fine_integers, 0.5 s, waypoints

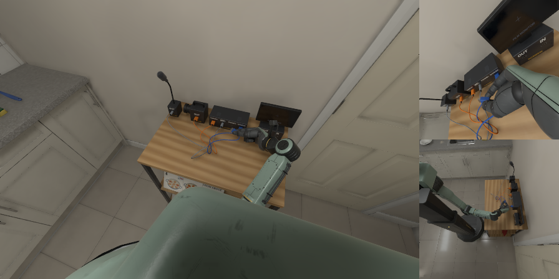R 94 -595 987, 96 -3 -29, -18 -83 -52, 0, tips 20 44 148, 23 68 150, 8 54 76, -14 51 67. Base. Head -71 53. Camera 54 -71 1605, 20 -57 -80, -95 -32 0
9380,-59505,98749,-21861,6806,-16408,0,2039,4389,14798,2275,6821,14972,826,5373,7591,-1358,5144,6692,0,0,0,-12398,9247

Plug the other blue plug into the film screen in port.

-565,-64935,100766,-15472,13050,-17430,0,2633,7108,13686,2665,4135,13760,822,5373,7579,-1356,5148,6684,-9,1,0,-12394,9247
